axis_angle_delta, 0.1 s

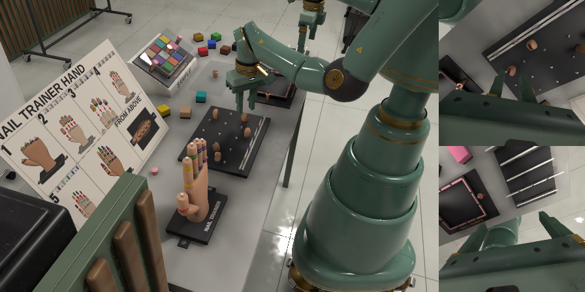R 366 -189 107, 0 0 -100, 0 -100 0, 110. L 404 212 65, -1 0 -100, 57 82 0, 29. Base. Camera 46 1017 693, 36 -65 -67, -87 -49 1

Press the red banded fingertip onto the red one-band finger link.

right position: 0.0 0.0 0.0
left position: 0.1 0.1 -1.5; rotation: -0.65 -0.33 0.69 0.7
base: 0.0 0.0 0.0
